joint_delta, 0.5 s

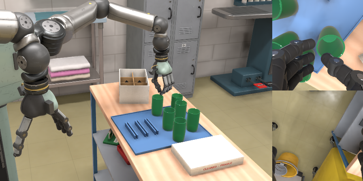R joints 129 19 -104 118 -71 32 100, 410 -35 1052, 0 0 -100, 0 100 0, 126, tips 0 -75 145, 23 74 147, 0 74 147, -23 74 147. L joints 62 111 -77 90 -71 12 73, 263 716 888, 10 0 -99, -99 -1 -10, 9, tips 0 15 145, 23 -13 147, 0 -12 146, -23 -12 147. Torso joints 688. Base. Camera 1080 -439 1569, -58 69 -44, 75 66 3

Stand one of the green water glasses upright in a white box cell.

L500489487499516492520501t500501500i500499500m500499500r500499500 B500500500
